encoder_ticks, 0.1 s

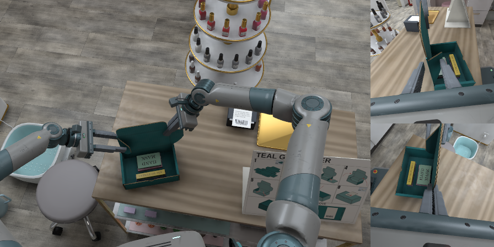R joints 80 37 -99 94 -77 50 -39, 621 -71 171, -2 53 -85, 100 -3 -5, 2. L joints 75 43 -106 83 -28 42 -94, 617 103 152, -5 -85 -53, -100 4 4, 42. Torso joints 834. Base. Camera 34 -37 1339, 46 -8 -88, -20 -98 -1
2958,2467,921,3117,1171,2617,1604,2,2896,2532,841,2995,1732,2529,974,42,834,0,0,2048

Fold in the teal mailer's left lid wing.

2958,2466,920,3118,1169,2616,1606,0,2896,2514,844,2986,1730,2520,984,42,834,0,0,2048
